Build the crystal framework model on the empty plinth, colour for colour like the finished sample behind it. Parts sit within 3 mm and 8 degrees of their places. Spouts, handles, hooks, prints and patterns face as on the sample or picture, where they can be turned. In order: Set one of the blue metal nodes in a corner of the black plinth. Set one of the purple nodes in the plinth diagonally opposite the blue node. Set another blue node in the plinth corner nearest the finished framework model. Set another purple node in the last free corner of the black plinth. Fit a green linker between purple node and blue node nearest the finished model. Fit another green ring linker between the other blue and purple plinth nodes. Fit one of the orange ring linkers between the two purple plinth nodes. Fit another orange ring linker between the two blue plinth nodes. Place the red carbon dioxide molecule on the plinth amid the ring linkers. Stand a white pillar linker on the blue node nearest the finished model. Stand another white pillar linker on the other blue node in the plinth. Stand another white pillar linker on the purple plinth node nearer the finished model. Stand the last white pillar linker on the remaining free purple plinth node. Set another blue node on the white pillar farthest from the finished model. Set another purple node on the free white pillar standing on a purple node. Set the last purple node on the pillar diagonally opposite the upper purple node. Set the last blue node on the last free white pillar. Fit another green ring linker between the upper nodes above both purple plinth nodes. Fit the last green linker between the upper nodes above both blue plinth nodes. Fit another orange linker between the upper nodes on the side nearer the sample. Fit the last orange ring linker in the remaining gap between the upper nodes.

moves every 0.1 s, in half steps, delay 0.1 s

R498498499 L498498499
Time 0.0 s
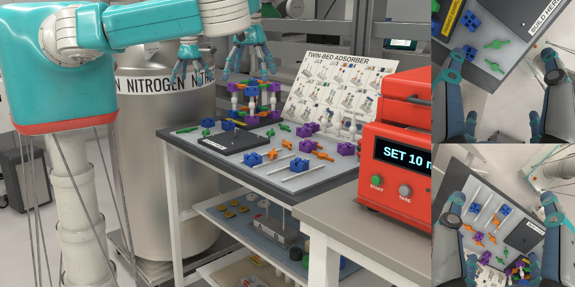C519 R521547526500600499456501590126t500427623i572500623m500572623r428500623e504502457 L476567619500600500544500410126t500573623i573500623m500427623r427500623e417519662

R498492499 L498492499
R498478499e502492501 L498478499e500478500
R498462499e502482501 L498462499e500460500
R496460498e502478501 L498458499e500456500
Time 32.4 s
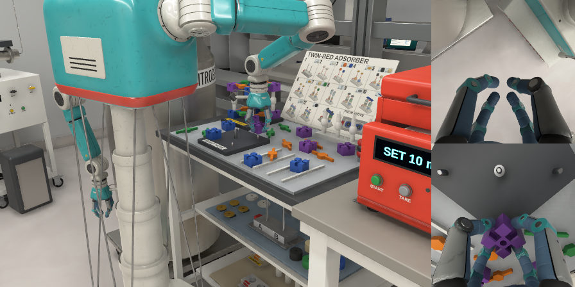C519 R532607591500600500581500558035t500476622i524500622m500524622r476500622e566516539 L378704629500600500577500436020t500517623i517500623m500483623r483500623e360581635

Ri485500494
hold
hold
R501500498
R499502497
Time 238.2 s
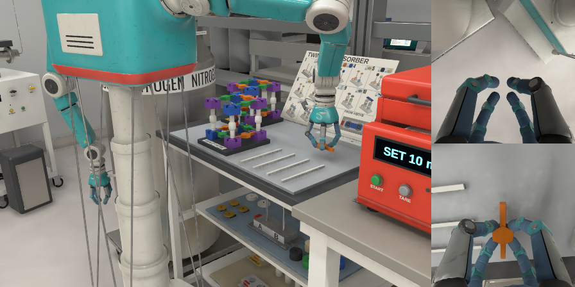C519 R578607552500600500596500473024t500481622i519500622m500519622r481500622e565505501 L378689629500600500577500436020t500517623i517500623m500483623r483500623e355567628

R467406513500498500500t500517491i474500485m500475486r525500486
R456410519500498500500
R444420523500498500500
R433432530500496500500i475500485m500476486
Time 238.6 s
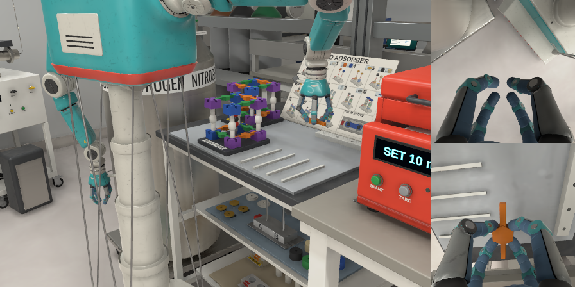C519 R570587556500600500597500475025t500481622i519500622m500519622r481500622e564494496 L378689629500600500577500436020t500517623i517500623m500483623r483500623e355567628

R422444534r524500486
R417456539499496502500m500476487e508494529
R412466539e511502538
R409474540500496500500e514514548
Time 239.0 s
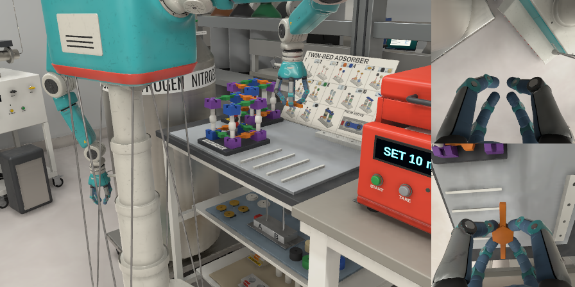C519 R553576564500600500597500477025t500481622i519500622m500519622r481500622e565490499 L378689629500600500577500436020t500517623i517500623m500483623r483500623e355567628

R408480539e512524558
R407482541502498501500e510526568
R407482541501496503500
R407482541
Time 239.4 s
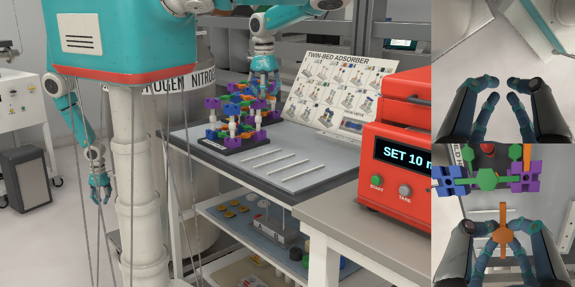C519 R533572572500600501598500479025t500481622i519500622m500519622r481500622e567494511 L378689629500600500577500436020t500517623i517500623m500483623r483500623e355567628

R408484539500498500500
R408484539500498500500
R412484539500498500500
R425496533500498500500
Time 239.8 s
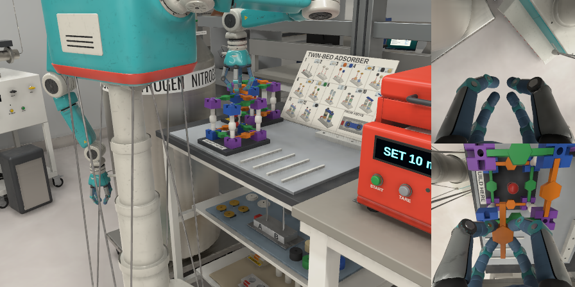C519 R513569581500600501598500482025t500481622i519500622m500519622r481500622e567501531 L378689629500600500577500436020t500517623i517500623m500483623r483500623e355567628

R441512524t500516491i476500486m500477487r524500487
R465526514
R485530505
R496520500
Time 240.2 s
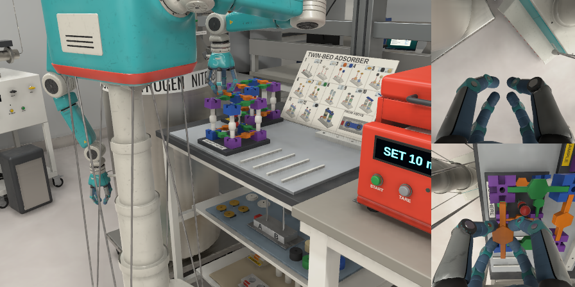C519 R502572586500600501598500482025t500481622i519500622m500519622r481500622e562508546 L378689629500600500577500436020t500517623i517500623m500483623r483500623e355567628

Rt500517491i475500485m500475486r525500486
R500498500500498500500
hold
hold
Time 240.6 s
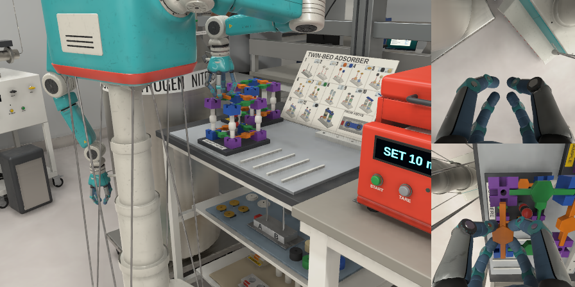C519 R502574586500600500599500483025t500481622i519500622m500519622r481500622e562510546 L378689629500600500577500436020t500517623i517500623m500483623r483500623e355567628

R501508498
R498516499501500503500
R498514499
R500510500
